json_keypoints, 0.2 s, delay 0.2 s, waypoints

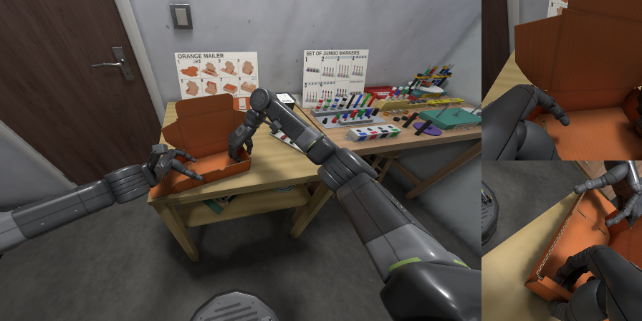R 587 -133 832, 4 -17 -98, -20 96 -17, 17, tips 15 31 124, 23 63 125, 6 61 125, -10 41 64, -22 39 59. L 564 53 850, 22 -71 -67, -97 -25 -5, 96, tips 29 30 113, 21 -65 126, 3 -127 121, -15 -129 111, -36 -119 90. Base. Head -12 36. Camera 157 -17 1267, 68 -17 -71, -21 -98 3
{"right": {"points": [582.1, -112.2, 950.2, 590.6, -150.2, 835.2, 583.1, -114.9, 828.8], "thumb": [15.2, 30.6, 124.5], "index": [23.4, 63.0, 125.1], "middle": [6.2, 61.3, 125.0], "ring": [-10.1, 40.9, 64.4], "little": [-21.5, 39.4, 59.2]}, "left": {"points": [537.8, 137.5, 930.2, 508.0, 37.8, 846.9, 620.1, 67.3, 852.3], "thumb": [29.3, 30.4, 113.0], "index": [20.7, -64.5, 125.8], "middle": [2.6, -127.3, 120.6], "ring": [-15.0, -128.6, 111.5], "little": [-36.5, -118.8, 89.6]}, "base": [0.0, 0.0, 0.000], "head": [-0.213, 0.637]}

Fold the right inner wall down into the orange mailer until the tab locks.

{"right": {"points": [583.0, -113.2, 946.0, 588.9, -143.2, 829.5, 584.8, -123.9, 826.1], "thumb": [20.3, 71.4, 103.1], "index": [20.7, 44.2, 117.8], "middle": [5.6, 44.8, 116.3], "ring": [-10.3, 43.5, 61.2], "little": [-20.5, 40.4, 54.8]}, "left": {"points": [535.7, 135.7, 916.8, 509.2, 37.6, 830.5, 620.9, 67.4, 840.3], "thumb": [7.7, 27.8, 114.4], "index": [20.8, -65.3, 125.8], "middle": [3.8, -120.5, 124.2], "ring": [-15.0, -129.0, 112.0], "little": [-36.5, -118.7, 89.8]}, "base": [-0.1, 0.0, -0.001], "head": [-0.211, 0.637]}
